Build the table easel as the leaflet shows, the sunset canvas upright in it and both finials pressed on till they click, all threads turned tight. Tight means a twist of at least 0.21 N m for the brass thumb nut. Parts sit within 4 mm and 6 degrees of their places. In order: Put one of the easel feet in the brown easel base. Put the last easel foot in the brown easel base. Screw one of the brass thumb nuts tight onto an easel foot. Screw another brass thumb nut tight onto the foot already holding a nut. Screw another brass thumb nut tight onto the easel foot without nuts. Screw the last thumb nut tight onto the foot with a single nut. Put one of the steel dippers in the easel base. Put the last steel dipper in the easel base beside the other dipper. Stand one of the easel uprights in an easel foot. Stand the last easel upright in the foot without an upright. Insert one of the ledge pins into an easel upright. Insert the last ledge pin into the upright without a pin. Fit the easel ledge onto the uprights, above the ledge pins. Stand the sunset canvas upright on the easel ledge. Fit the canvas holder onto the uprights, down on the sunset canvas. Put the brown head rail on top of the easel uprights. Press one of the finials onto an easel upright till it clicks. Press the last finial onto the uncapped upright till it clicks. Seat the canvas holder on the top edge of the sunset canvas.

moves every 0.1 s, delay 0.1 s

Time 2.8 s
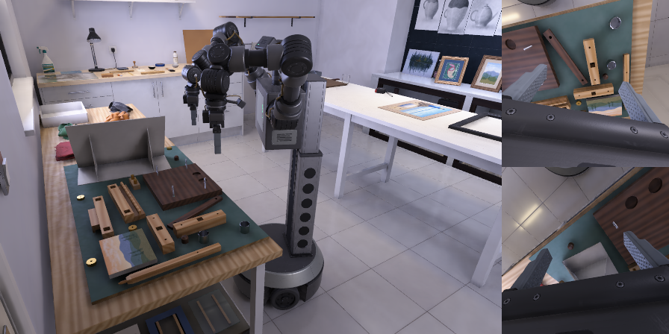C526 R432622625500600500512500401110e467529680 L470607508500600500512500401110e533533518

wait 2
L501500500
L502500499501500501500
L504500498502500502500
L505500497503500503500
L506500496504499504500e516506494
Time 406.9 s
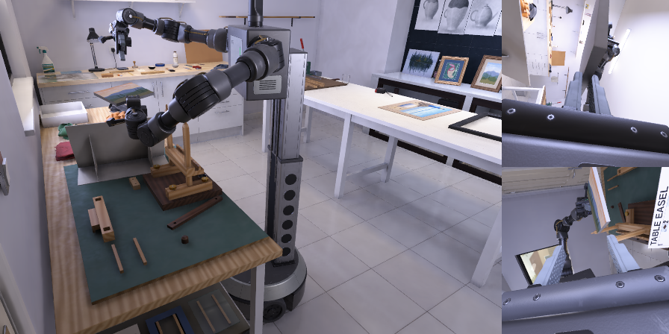C526 R354546635533536413476593529063e393528720 L380579572469481593513402484011e453558489

L488463555505514511500
L489465551505513511500
L492473540505510508500
L494482528504507506500
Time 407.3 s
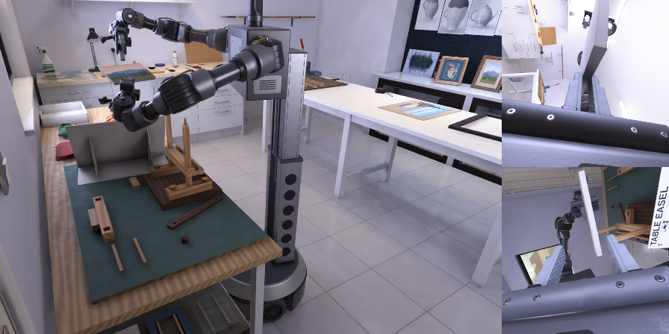C526 R354546635533536413476593529063e393528720 L375567590487473595522405476011e442560501

L497491513
L499496504501501501500
L501499499
hold
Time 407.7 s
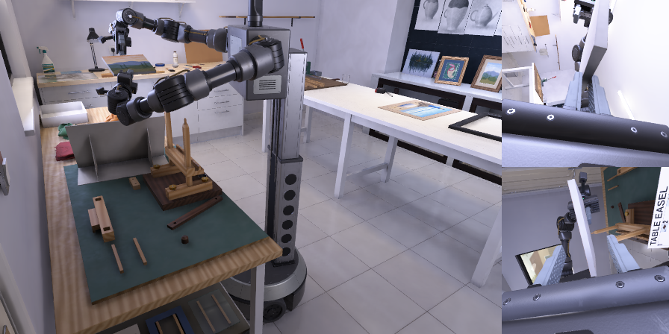C526 R354546635533536413476593529063e393528720 L373562598495469595525407471011e437562508

hold
hold
hold
R500500501
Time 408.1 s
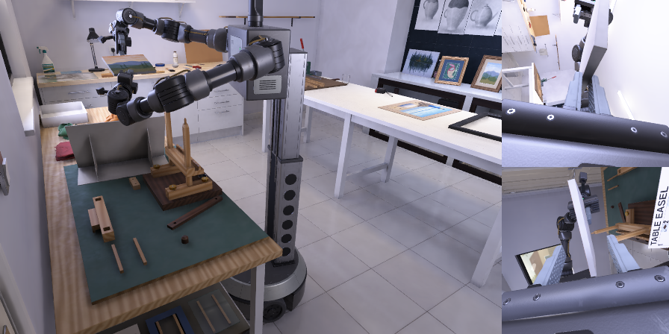C526 R354546635533536413476593529063e393528720 L374562598495469595525407471011e437562508

R500500501
hold
hold
hold
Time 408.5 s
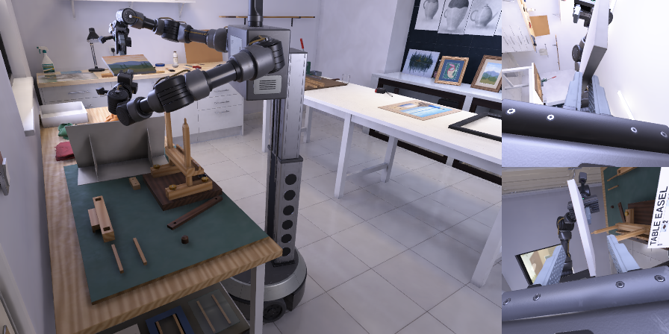C526 R354546636533536413476593529063e393528720 L374562598495469595525407471011e437562508

R502501496
R504502492500500501500
R508505485
R510506480499501501500
R510506478499501501500
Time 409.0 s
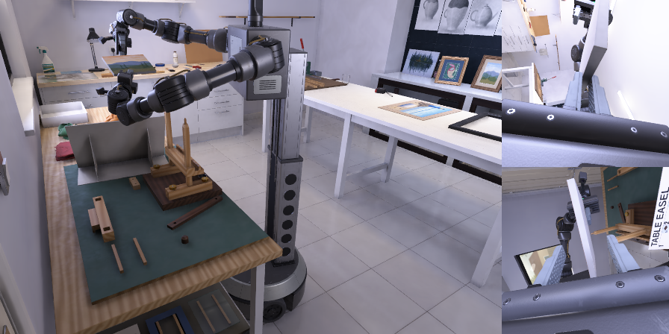C526 R356547632533536413475592529063e392533720 L374562598495469595525407472011e437562508

R509506479
R508506481
R507507483
R505505487
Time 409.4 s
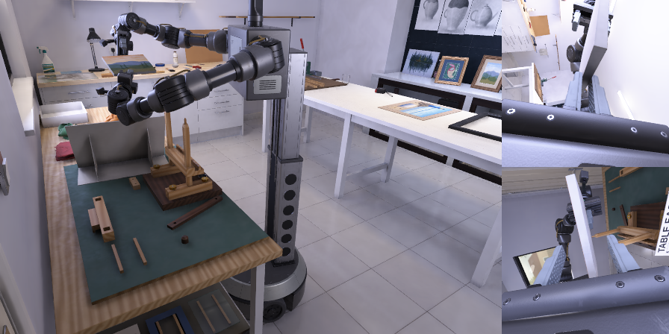C526 R359550624532536412475592529063e392538719 L374562598495469595525407472011e437562508

R504504491
hold
hold
hold
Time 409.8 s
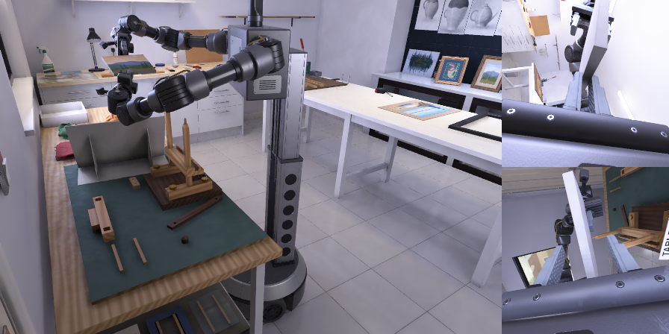C526 R360551621532536412475592528063e391539718 L374562598495469595525407471011e437562508

R500500500500500500460
R500500500500500500460
R501500499500500500460
R501499500500500500460
R501499500500500500466
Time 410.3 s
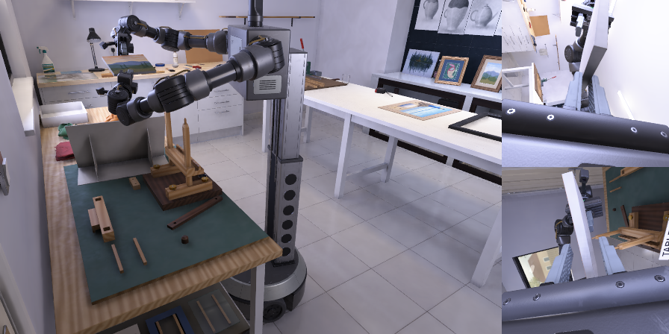C526 R360551621532536412475593528033e391540718 L374562598495469595525407471011e437562508

hold
hold
R500500500
L500500500500500500526
hold
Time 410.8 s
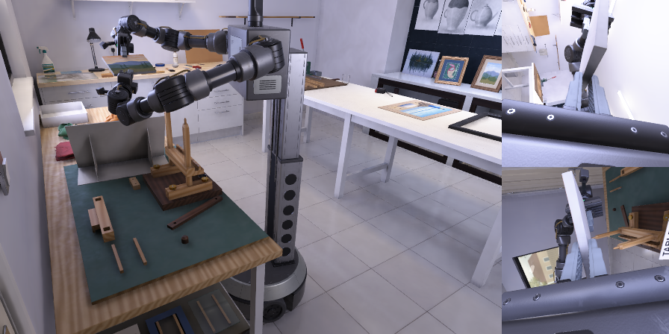C526 R361551621532536412475592529011e391539718 L374562598495469595525407471011e437562508

hold
hold
hold
hold
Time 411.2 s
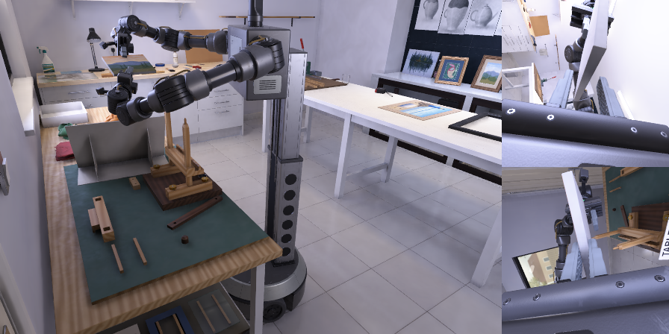C526 R360551621532536412475592529011e391539718 L373562598495469595525407471037e437562508

L501500499
L501502493
L501504486
L501508474
L502510467
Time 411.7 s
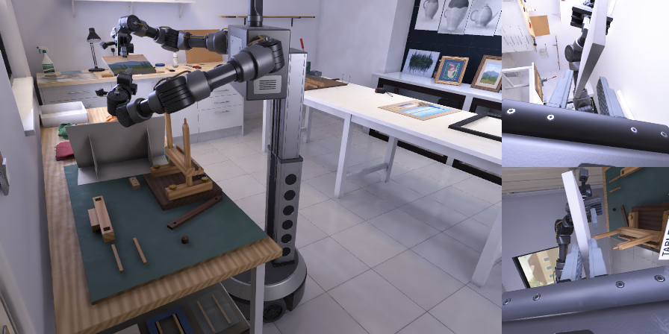C526 R360551621532536412475592529011e391539718 L374564593495469595525407471037e439563506

L502510469
L502507477
L501504488
hold
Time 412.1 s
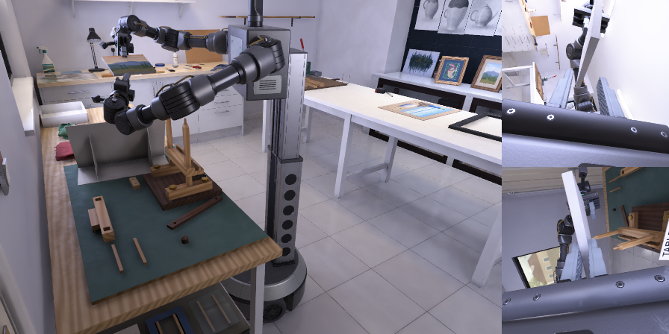C526 R361551621532536412475592529011e391539718 L374567583495469595525407471037e442566503

hold
hold
hold
hold
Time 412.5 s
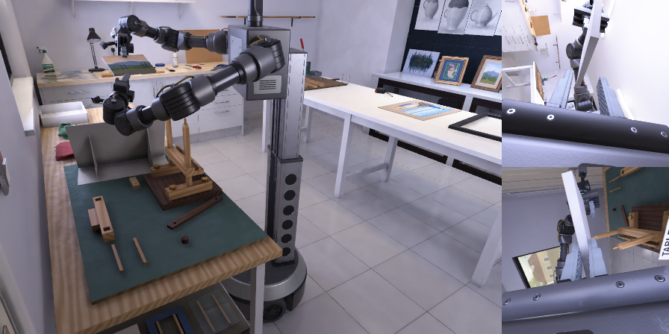C526 R360551621532536412475592529011e391539718 L374567583495469595525407471037e443566503

hold
R501499499
hold
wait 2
L503493494497497499500e503483489
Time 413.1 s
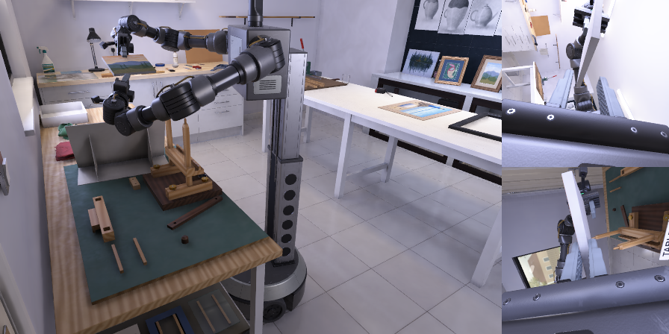C526 R361551621532536412475592529011e391539718 L374567583495469595525407471037e443566503

L505485487494494498500e509463474
R501499500 L510471475489488497500
R503499499500500501500 L514463466486484496500
R512499498501499504500 L517455457483481495500
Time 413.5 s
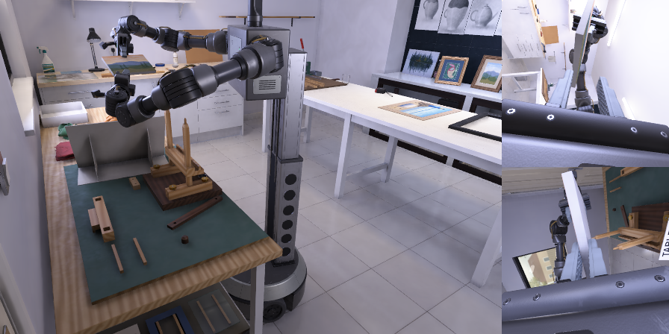C526 R360551621532536412475592529011e391539718 L376560578484478596524405482037e446554494

R523499496501497508500 L519453454481480494500
R540500493503494513500 L519451453479479494500
R554502490504491518500 L519451453479479494500e572439472
R566502487505488523500 L519450452479479494500e571451480
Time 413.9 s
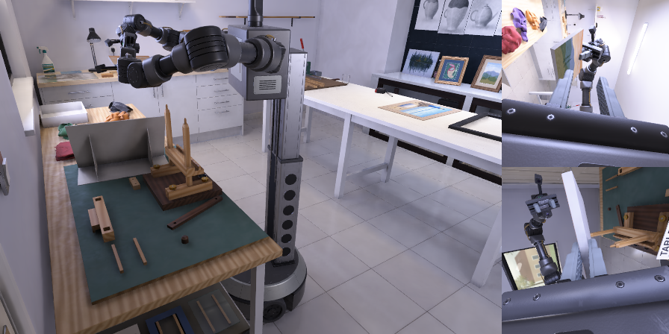C526 R370551619531542415462588530011e392541721 L383543560458504591517402512037e468525477

R571503486505486524500 L520450451479480494500e565462487
R572502486505485524500 L519451450479480494500e557463495
R572502486506485523500 L518451449479480494500
R571503486506484522500 L517453451480480493500
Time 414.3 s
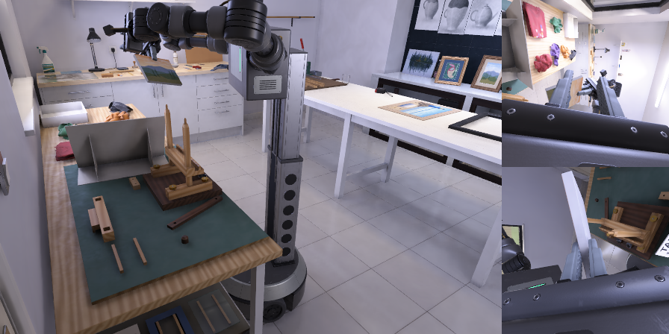C526 R397553614529557423432569526011e393539723 L390524541437529572503408540037e493508471

R569505486506482521500 L517456456481482493500e528467510
R562512483507481521500 L514465465485485495500e517474510
R551522478507480521500 L509475475489490496500e508482508
R533536470507479520500 L503487486494495498500
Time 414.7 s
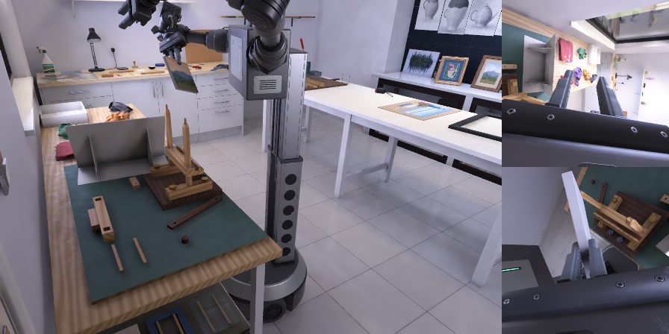C526 R424557607526573437409541510011e388527705 L397508525426549546485421559037e507495474

R517548464508478519500
R504557461508478518500e495499434 L498500499499499499500
R499560461508479517500e500500436 L498501500
R497562462507478517500e504506437
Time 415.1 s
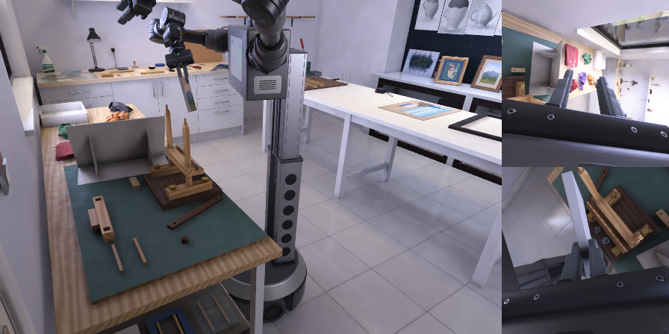C526 R429574594524584451403521488011e386527685 L397507523426551544483422561037e506494475

R498561463507478515500
R497559463507478514500
R497555465508479512500
R497543472506484510500
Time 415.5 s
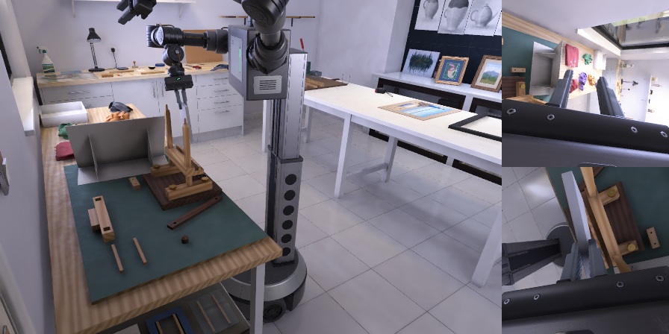C526 R428600579518593468409503458011e390533656 L397507524426551544483422561037e506494475

R497531481504489507500
R498515491502494503500
R499506498
hold
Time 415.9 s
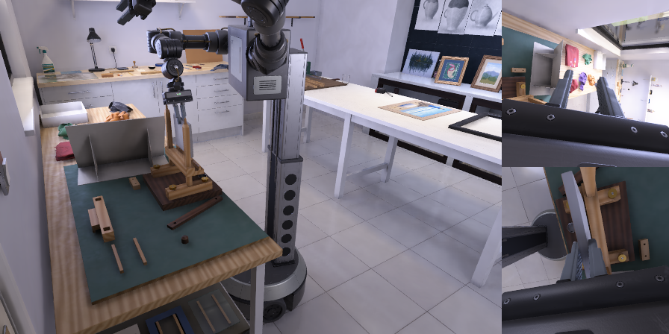C526 R427608573516595474414500449011e393535647 L397507523426551544483422561037e506494475

hold
hold
hold
hold
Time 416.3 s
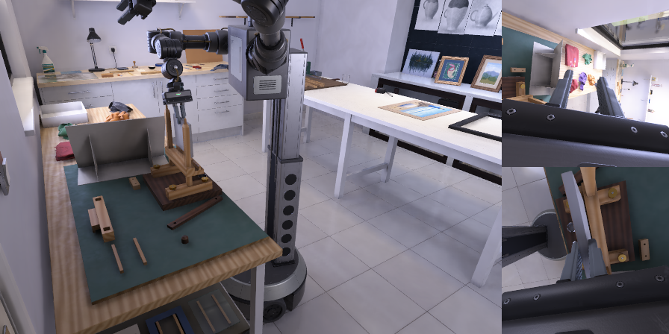C526 R427608573516595474414500449011e393535647 L397507523426551544483422561037e506494475

L500500500
hold
hold
hold
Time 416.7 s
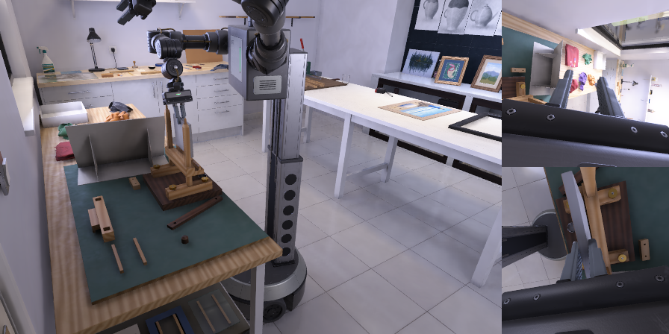C526 R427608573516595473414500449011e393535647 L397507523426551544483422561037e506494475

hold
hold
R500500500
R500502500
R500504500
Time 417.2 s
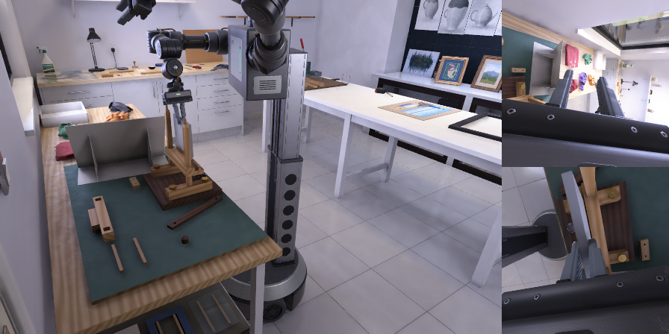C526 R427608573516595474414500449011e393536647 L397507523426551544483422561037e506494475

R500505501
R500506501500500501500
R500506501
R500506500
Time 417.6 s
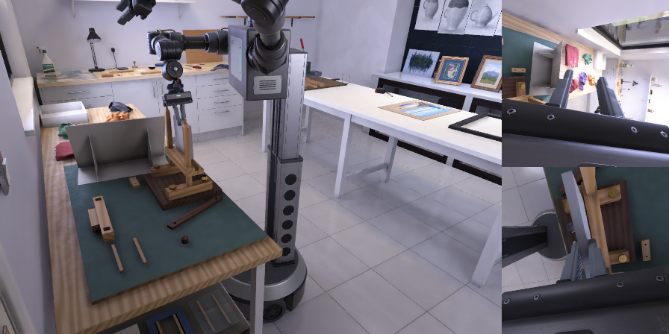C526 R427610573516595474414500449011e393537647 L397507523426551544483422561037e506494475

R500505500
R500506500
R500506500
R500506500
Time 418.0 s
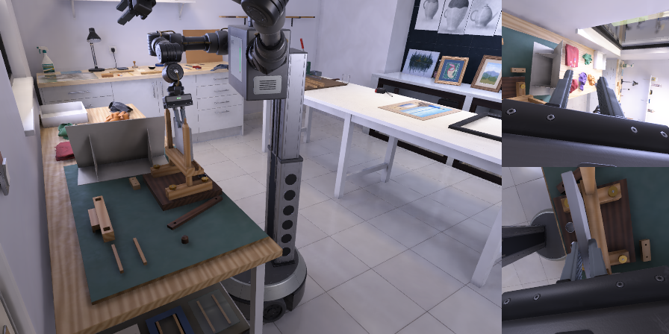C526 R427612573515595474414500449011e393538647 L397507523426551544483422561037e506494475

R500506500
R500506500
R499506500
R499505500
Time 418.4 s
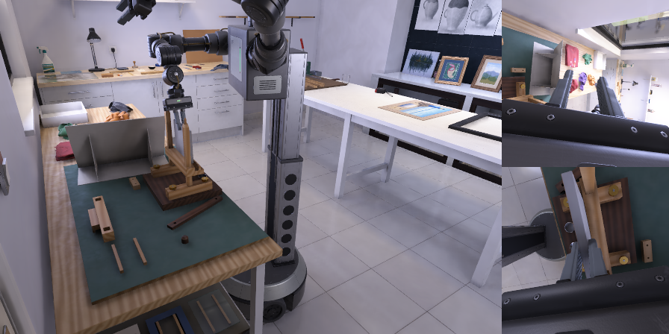C526 R427615573515595474414500449011e393540647 L397507523426551544483422561037e506494475

R499505500
R499506500
R500506500
R500506500
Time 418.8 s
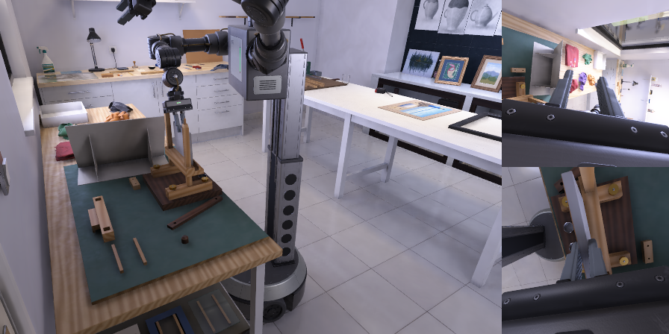C526 R427617573515595474414500449011e393542647 L397507523426551544483422561037e506494475

R500500500
hold
hold
hold
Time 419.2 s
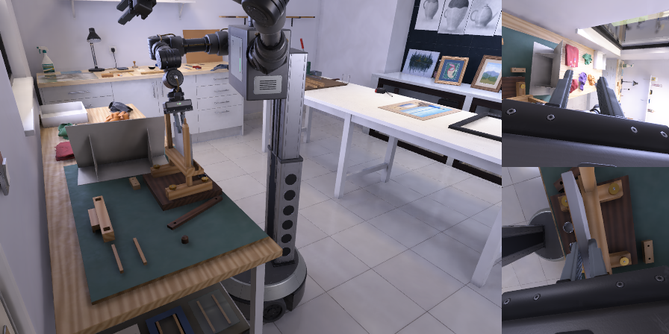C526 R427618573515595474414500449011e393542646 L397507523426551544483422561037e506494475

hold
hold
R500500501499500500518
hold
hold
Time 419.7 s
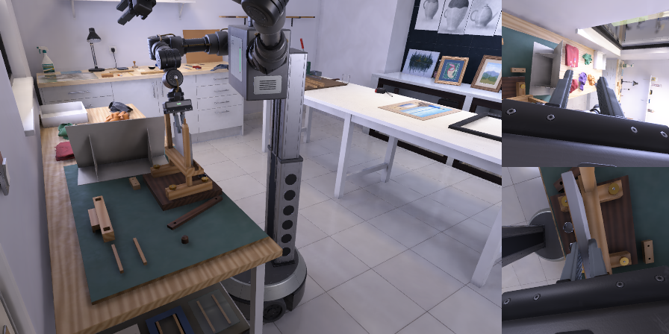C526 R427618573515595474414500449023e393542647 L397507523426551544483422561037e506494475

hold
R500499500
R501495499
R502489497
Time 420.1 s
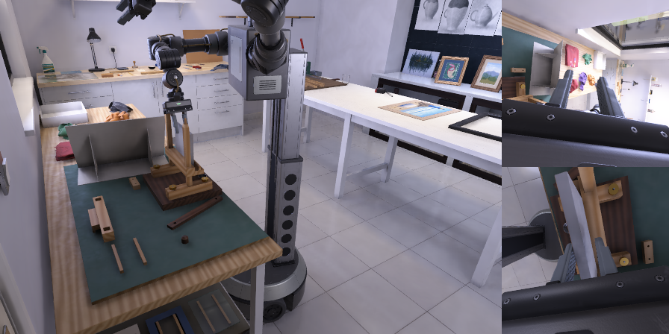C526 R427618573515595473414500449029e393542647 L397507523426551544483422561037e506494475

R504481495
R505474493
R504474493
R503478495e503480495
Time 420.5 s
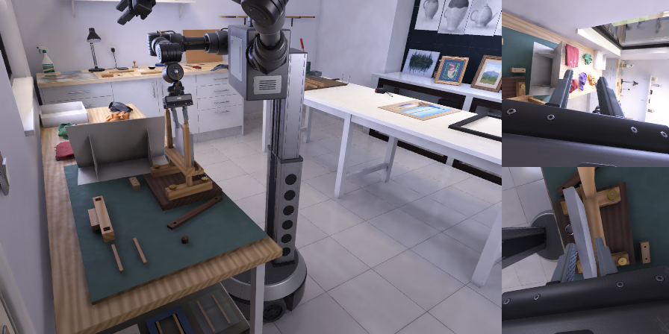C526 R428609571515595473414499449029e394536645 L397507523426551544483422561037e506494475

R502488498e502483498
Re501490499
hold
hold
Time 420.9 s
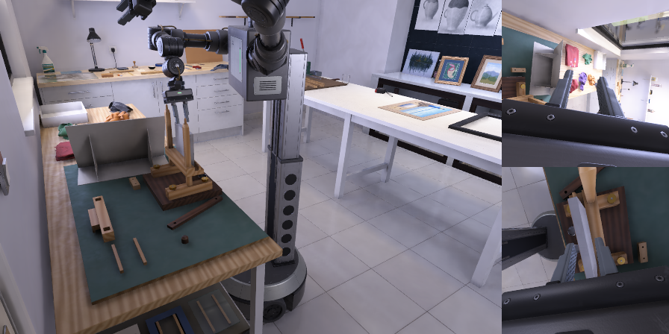C526 R429606570515595473414499449029e394532644 L397507523426551544483422561037e506494475

hold
hold
R496493505499504500500 L503508496501498497540
R490485512498509500500 L505518491503496494540
R480472524497517499500 L509534483506493489540
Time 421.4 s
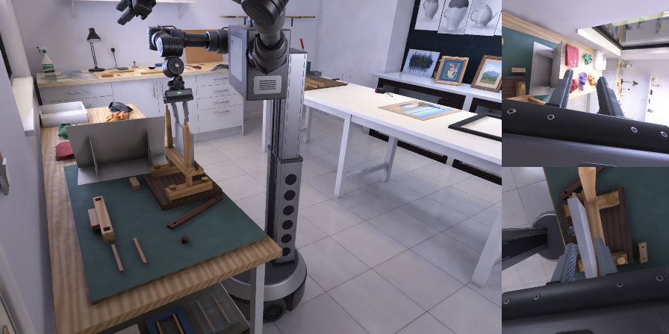C526 R428605571515595472413499451029e393531647 L398509522426552543480422560037e507495475

R474463533495523499500e486475549 L512547478508491486540
R469456540494528498500e488465560 L515557472509488483533e506527488
R467453542493530497500e491465566 L516561470509487481500
R467451542492530496500e495472568 L517561469509486481500
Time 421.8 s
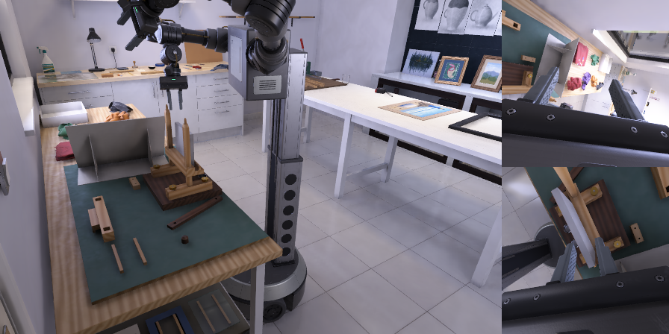C526 R419593581507593464403498475029e389523661 L401524515430559540462422549084e509502471

R466451543491530495500e500477569 L518563468508485481500
R466451543490530494500 L518563468508484481500
R466451543489529493500 L517562469507484482500
R467451543488529493500 L516561469507483482500
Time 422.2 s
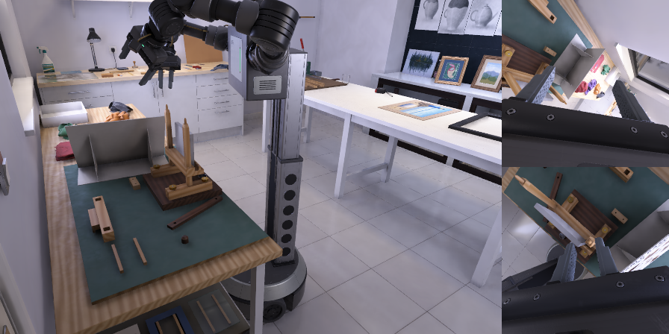C526 R407574597496588452401504515029e388514688 L408547503439571535436430531088e511511468

R466450543488528493500 L517562468506482482500
R466450543487528492500 L518562468505482483500
R466450543486527491500 L518562467505482483500e498523495
R466450544485526490500 L518562467504481483500
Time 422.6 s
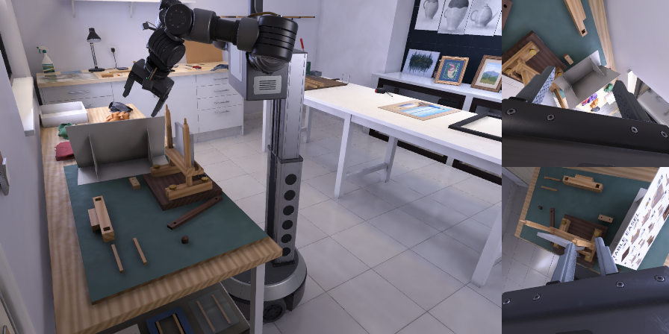C526 R392553616483579441417521551029e396509719 L415574489451582529415447505088e512520466

R467451543484525489500 L517561468504480484500
R466450544483525489500 L517562468503480485500
R466450544483524489500e526501540 L518562468502479485500
R466449544482523488500e526500535 L518562468501479485500
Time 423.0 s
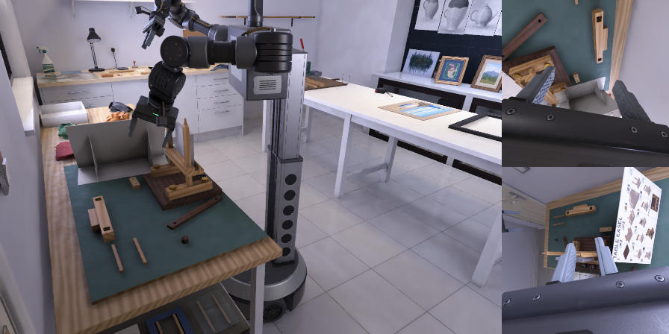C526 R381537630474570433438541567029e403510733 L421594479461589523408464483088e510526465

R467450542481522488500 L518560467501479486500e484517500
R468452541481521488500 L518560467500479486500e483522500
R470455539482519488500 L518561467499478487500
R476464531486514490500 L518561468499478487500
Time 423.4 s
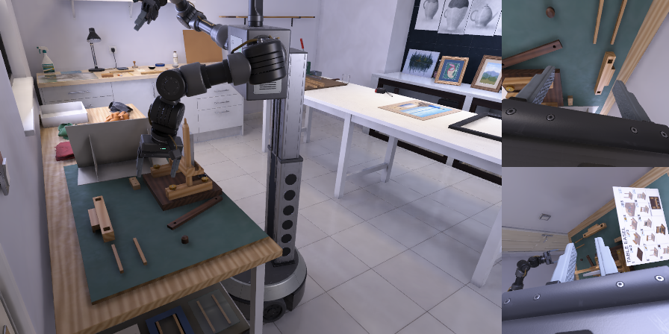C526 R367515648463557426471568567029e414511746 L429620465475596515412484454088e503534465

R483475521490510494500 L517561468498478488500
R491488510495505497500 L517560468497478488500
L518561467496478488500
L517558468496478489500
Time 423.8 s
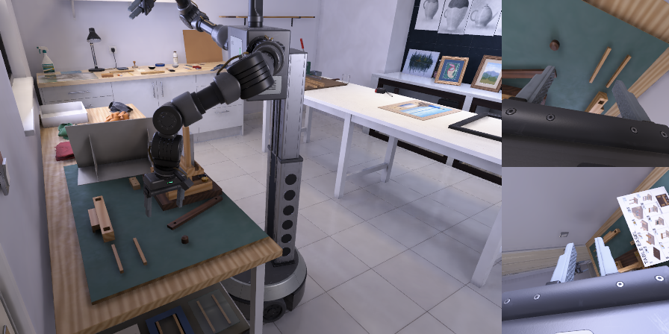C526 R361507656459551425484578561029e415511748 L436643453488599507428496431088e492543466

L516554471496480491500
L512542477496484493500
L508529485497489495500
L503514492498494498500
